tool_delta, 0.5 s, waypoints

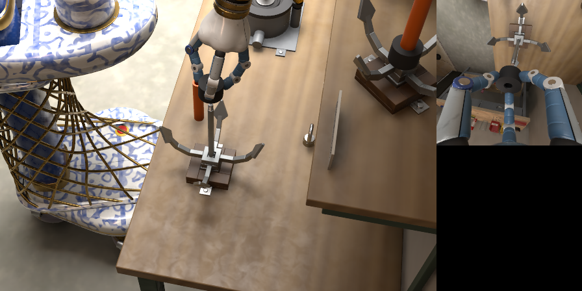R -10 848 743, -21 95 -23, 79 3 -62, 39, tips 0 -27 146, 24 14 146, -24 14 146. Base. Camera 1127, 0 81 58, 100 0 0

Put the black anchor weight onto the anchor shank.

R540503621498496500485t500522490i475486486m525483486 B500500500
